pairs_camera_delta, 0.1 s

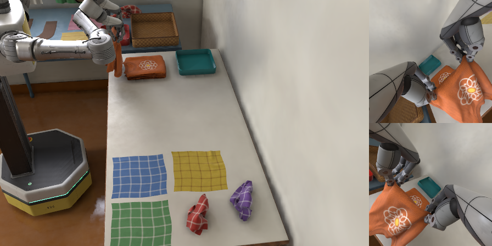R -356 -445 1983, 1 73 68, 92 -27 28, 1, tips 17 40 134, 27 56 136, 5 58 137, -11 51 132. L -383 -535 2084, 1 74 68, -100 -1 2, 0, tips 17 -40 134, 26 -56 136, 5 -57 137, -11 -51 131. Base. Camera 1288, 2 -74 -68

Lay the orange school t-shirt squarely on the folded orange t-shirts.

R: position x=+22 y=+0 z=+4 rotation rx=+0.2 ry=+0.0 rz=+0.0 grip=-1 thumb thumb_x=+7 thumb_y=+46 thumb_z=-27 index index_x=-10 index_y=-30 index_z=-16 middle middle_x=+0 middle_y=-18 middle_z=-10 ring ring_x=+0 ring_y=+0 ring_z=+0 | L: position x=+22 y=-1 z=+4 rotation rx=-0.2 ry=+0.0 rz=+0.0 thumb thumb_x=+7 thumb_y=-47 thumb_z=-27 index index_x=-9 index_y=+29 index_z=-16 middle middle_x=+0 middle_y=+17 middle_z=-10 ring ring_x=+0 ring_y=-1 ring_z=+0 | base forward=+0 left=+0 turn_left=+0.0
